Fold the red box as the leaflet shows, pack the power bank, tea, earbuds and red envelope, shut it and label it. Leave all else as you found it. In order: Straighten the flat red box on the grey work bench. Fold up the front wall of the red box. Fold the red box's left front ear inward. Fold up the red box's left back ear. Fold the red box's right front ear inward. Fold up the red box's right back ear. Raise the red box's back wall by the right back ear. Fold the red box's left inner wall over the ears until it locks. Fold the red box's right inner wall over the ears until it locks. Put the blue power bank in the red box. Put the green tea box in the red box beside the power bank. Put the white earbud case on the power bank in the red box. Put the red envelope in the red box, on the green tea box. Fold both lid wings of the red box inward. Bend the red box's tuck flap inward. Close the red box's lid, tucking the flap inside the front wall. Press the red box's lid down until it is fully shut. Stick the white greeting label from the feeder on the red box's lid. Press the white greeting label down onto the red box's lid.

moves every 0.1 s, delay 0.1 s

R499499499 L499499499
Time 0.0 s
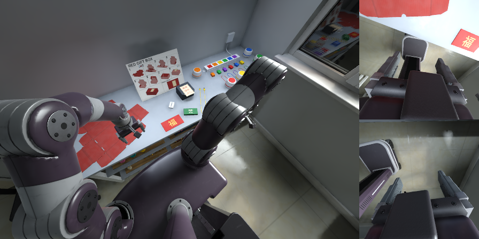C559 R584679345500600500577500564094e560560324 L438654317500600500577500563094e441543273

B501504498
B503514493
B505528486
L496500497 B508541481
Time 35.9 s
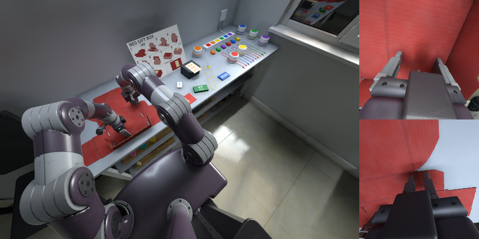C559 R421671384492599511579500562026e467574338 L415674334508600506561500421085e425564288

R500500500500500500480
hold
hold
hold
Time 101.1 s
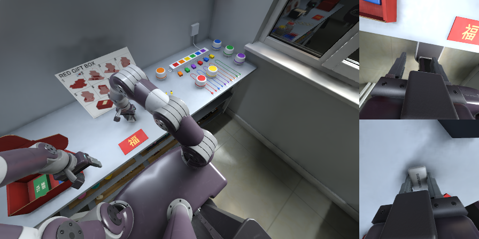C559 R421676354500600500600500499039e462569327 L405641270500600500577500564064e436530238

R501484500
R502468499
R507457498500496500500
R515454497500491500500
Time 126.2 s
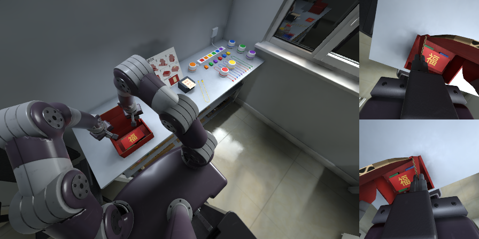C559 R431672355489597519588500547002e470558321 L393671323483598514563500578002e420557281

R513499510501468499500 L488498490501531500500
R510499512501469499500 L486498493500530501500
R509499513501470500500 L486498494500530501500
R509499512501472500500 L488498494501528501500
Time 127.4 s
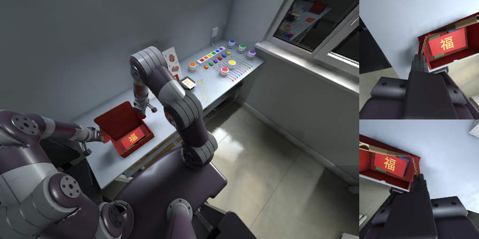C559 R438672363478597507533500594002e478557330 L384671317497597523599500515002e409557274

hold
hold
hold
R505479498
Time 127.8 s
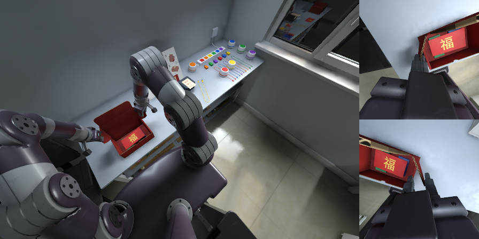C559 R438672363478597508533500594030e478557330 L384671317497597522599500515002e409557274

R507459497500498500500
R499450495500490503500 L501498499
R488450494499481507500
R477450494499473510500
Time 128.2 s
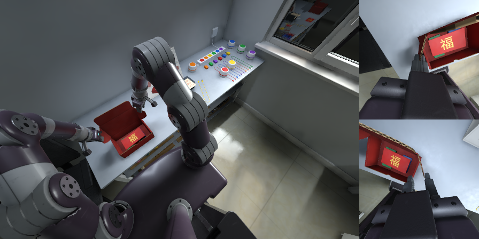C559 R438655361474597506523501597030e483548325 L384671317497597522599500515002e409557275

R468453494499468511470
R461462490500466512500
R455472484500466513500
R450483479501466515500
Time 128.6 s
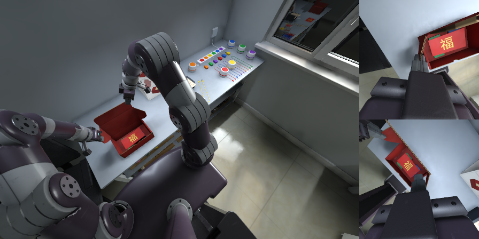C559 R423638358460591489477501597000e486545322 L384671317497597522599500515002e409557275

R446490477502468516500
R444495477502476513500
R444498477501486508500
R447503477500494504500
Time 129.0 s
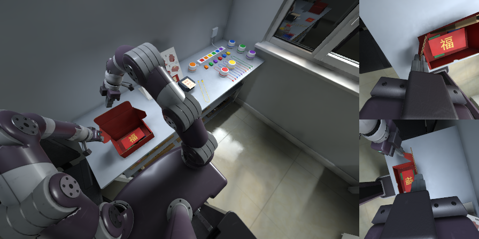C559 R400635348452584473441492580000e477552325 L384671317497597522599500515002e409557274

R453509479499498502500
R471521485498500499500
R489530493498501497500
R498522497499500498500
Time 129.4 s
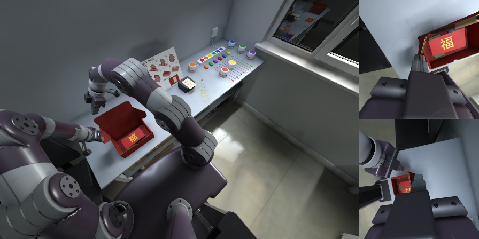C559 R384642341454583470438494578000e465562324 L385671317497597522599500515002e410557275

R501507499
R502500499500500500500
hold
hold
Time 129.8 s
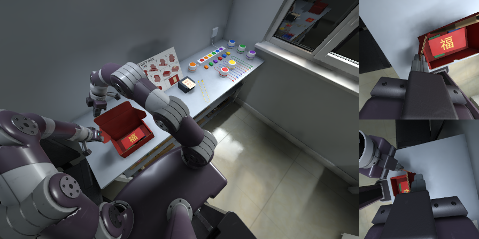C559 R384646341455584469438496578000e462566325 L384671317497597522599500515002e409556274

R508499491
R515499482499500499500
R517501479498499499500
R516505481498498499500
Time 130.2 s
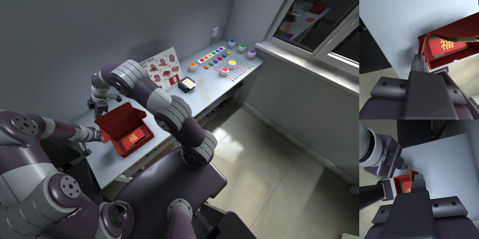C559 R387646336456584469438496578000e464563323 L384671317497597523599500515002e410557274

R514510483498498498500
R513515484497498497500
R512521486497498497500
R510523489498498498500
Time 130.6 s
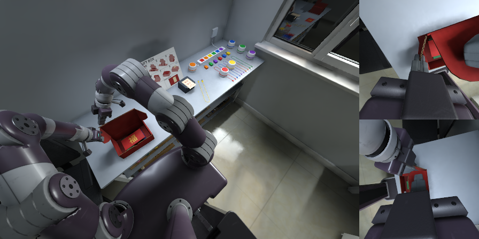C559 R392650330458584465436500577000e465560321 L384671317497597523599500514002e409557275

R508522493498498498500
R506519496498498498500
R505517498498498498500
R504515498
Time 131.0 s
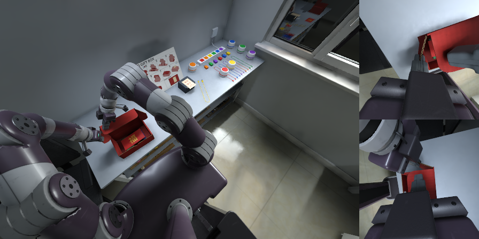C559 R395658327461583462434503575000e463564322 L384671317497597523599500514002e409557275

R503512499499499498500
R503508499
hold
hold
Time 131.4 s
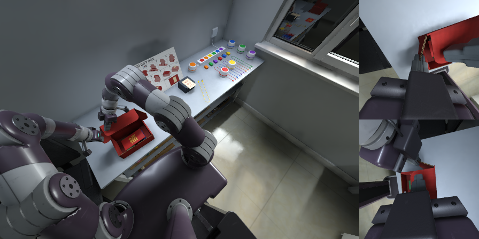C559 R395661327462583460433505574000e462567323 L385672317497597522599500514002e409557275

hold
R502494498500504500500
R501484498501507500500 L500497500500499500528
R496472505503506501500
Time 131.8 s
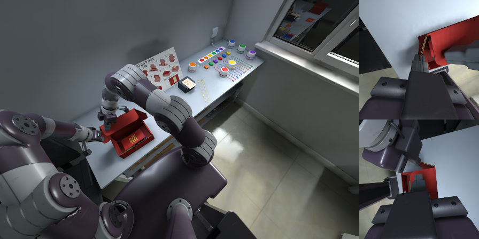C559 R395659327460583462436504577000e463566322 L384671317497597522599500515002e409557275

R496465511503503502500
R516472512
R541483510
R553489510500500500500
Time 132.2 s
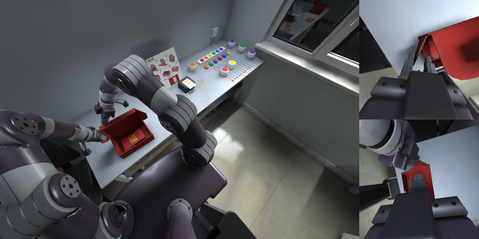C559 R399647331457584466439501580000e469558320 L384671318497597522599500515030e410556275

R554492512501500499540e528478504 L502496499e500501500
R550496518504497498540 L501482495
R547499524508493496540 L498468492500502500528
R544503530511491494518 L494474494501514501500
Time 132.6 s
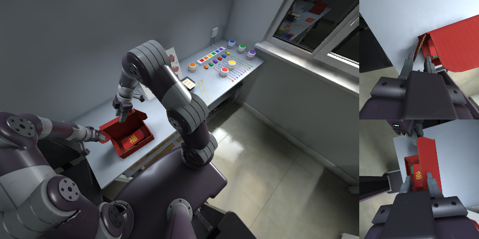C559 R420645338459586469437498578051e481549321 L384667316497597522599500515030e410555273

R541505535513490493500 L491486498502526502500
R538507539514490493500 L488494500503533502500
R535509540513491494500 L487497501503535502500
R528516541509494496500 L487498501503535502500
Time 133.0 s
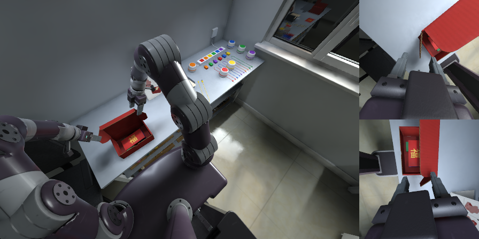C559 R437648354470593481426490567058e487547325 L379661316504597525597502476058e409552268

R521523541505496497500 L486499501504536502500
R513530537 L486500501504536502500
R506535531 L487500501503535503500
R499539517 L489502501503535503500
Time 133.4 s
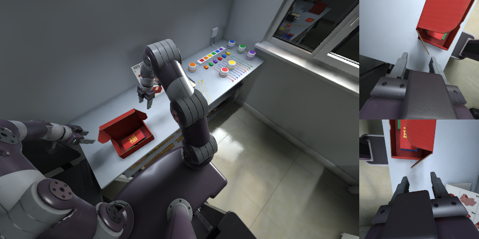C559 R445659370474595484423489562058e488554335 L373661316515596525570507429058e402557268

R495538503 L492506501504533502500
R496524497 L495519502503521501500
L499529503
L502521502
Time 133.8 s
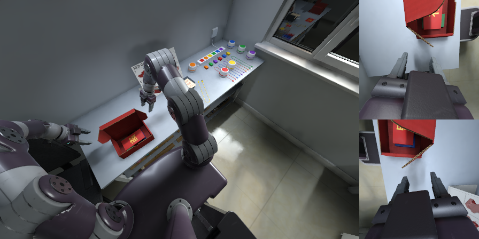C559 R443671373474595485423489562058e485565342 L370667317523595521538511408058e397564270

L502507500
hold
hold
R488500491 L512499508
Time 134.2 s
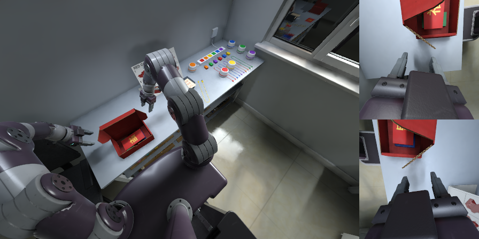C559 R443671373474595485423489562058e484565342 L370671318522595522538512408058e395568272

R477500483 L523499516
R476499481 L526499517
R479499481 L524499515
R483499483 L521499511
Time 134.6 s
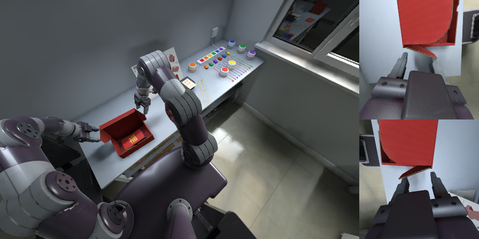C559 R435671366474595485423489562058e480565338 L379671324522595521538512408058e400567275

R489499486 L518500506500500500500
R498502485 L515503497
R506507483 L514506489
R510511484 L513510486
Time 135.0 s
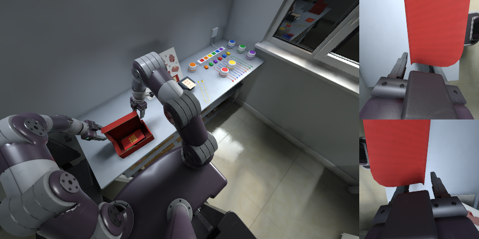C559 R431673360474595485423489562058e477564335 L386672325522595521538512408058e404566277

R509513486 L511513487
R508516488 L509516489
R507518490 L508518490
R506518493 L506518491
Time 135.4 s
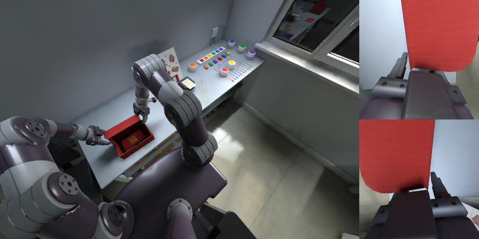C559 R435679355474595485423488562058e476565334 L390678321522595522538512408059e404567277

R505516494 L504517493
R504515495 L503516494
R503514497 L502515496
R503512498 L502513497
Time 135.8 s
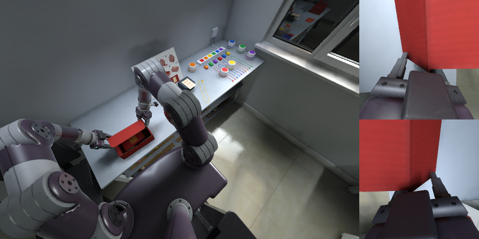C559 R437686352474595485423488562058e476570336 L391685318522595522538512408058e403571278

R502509499 L502509498
R501506499 L501506498
hold
Re496498502 Le498500504
